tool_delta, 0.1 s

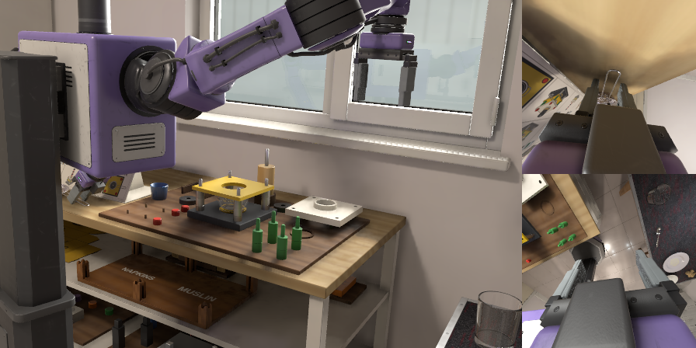R 242 96 1050, 0 100 0, 69 0 -72, 94. L -549 496 1581, -57 74 36, -53 0 -85, 36. Base. Camera 515, 1 24 97, 100 -4 0

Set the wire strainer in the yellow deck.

R499500500 L501500501500500500500 B500500500
